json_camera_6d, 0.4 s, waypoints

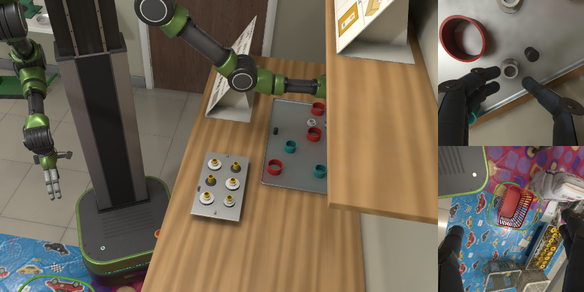R -601 145 1545, 7 89 45, 30 41 -86, 126, tips 0 -75 146, 12 74 147, -12 74 147. L 466 -80 1678, -3 69 72, 75 -46 47, 28, tips 0 23 145, 12 -22 146, -12 -22 146. Base. Camera 2012, 3 -70 -72
{"right": {"position": [-0.601, 0.145, 1.545], "rotation": [0.952, -0.198, 0.235, 0.298, 0.409, -0.862], "gripper": 0.126, "thumb": [0.000, -0.075, 0.146], "index": [0.012, 0.074, 0.147], "middle": [-0.012, 0.074, 0.147]}, "left": {"position": [0.466, -0.080, 1.678], "rotation": [-0.656, -0.558, 0.508, 0.754, -0.455, 0.474], "gripper": 0.028, "thumb": [0.000, 0.023, 0.145], "index": [0.012, -0.022, 0.146], "middle": [-0.012, -0.022, 0.146]}, "base": [0.000, 0.000, 0.000]}

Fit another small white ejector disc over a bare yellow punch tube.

{"right": {"position": [-0.601, 0.145, 1.545], "rotation": [0.951, -0.198, 0.236, 0.299, 0.408, -0.863], "gripper": 0.126, "thumb": [0.000, -0.075, 0.146], "index": [0.012, 0.074, 0.147], "middle": [-0.012, 0.074, 0.147]}, "left": {"position": [0.466, -0.057, 1.700], "rotation": [-0.656, -0.557, 0.508, 0.754, -0.455, 0.474], "gripper": 0.028, "thumb": [0.000, 0.023, 0.145], "index": [0.012, -0.022, 0.147], "middle": [-0.012, -0.023, 0.146]}, "base": [0.000, 0.000, 0.000]}
